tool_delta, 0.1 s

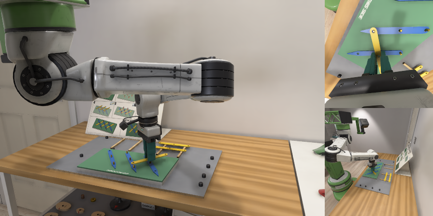R -60 405 865, 0 100 0, -47 0 88, 15. Base. Camera 461, -1 25 97, 100 4 0

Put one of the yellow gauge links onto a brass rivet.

R500500500500500499485 B500500500
